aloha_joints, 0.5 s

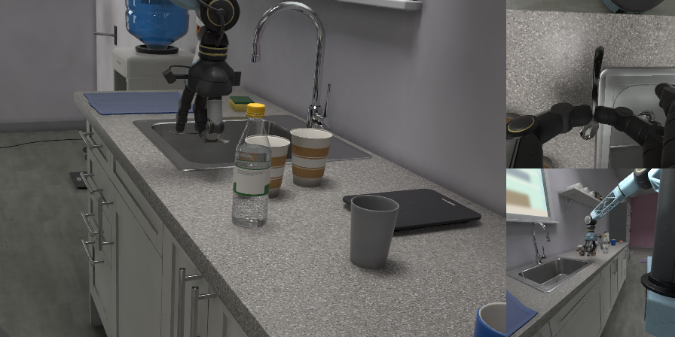R joints -36 49 40 83 -28 62 -97, 413 664 249, -9 -2 -100, -100 4 9, 0, tips 0 -10 156, 30 96 176, 0 14 159, -30 97 175. Torso joints 522. Camera 1696 206 606, -87 39 -29, 39 92 6
[-0.632, 0.858, 0.695, 1.451, -0.493, 1.083, -1.692, 0.00, 0.000, -0.010, 0.156, 0.030, 0.096, 0.176, 0.000, 0.014, 0.159, -0.030, 0.097, 0.175, 0.522]

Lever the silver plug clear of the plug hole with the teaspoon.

[-0.802, 0.947, 0.741, 1.264, -0.651, 1.439, -2.139, 0.00, 0.000, -0.006, 0.154, 0.030, 0.095, 0.176, 0.000, 0.006, 0.155, -0.030, 0.095, 0.176, 0.522]
